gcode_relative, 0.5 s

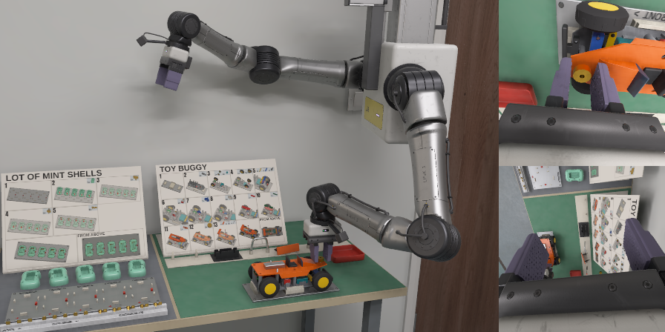R 703 20 1333, 29 11 -95, 34 -94 0, 94. L 258 188 872, 0 0 -100, 98 19 0, 27. Base. Camera 516 1584 1496, -4 -97 -25, -100 3 2

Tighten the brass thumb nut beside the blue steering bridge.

T2 G91 G1 X0.0 Y0.0 Z0.0 A0.0 B0.0 C0.0 S8.5
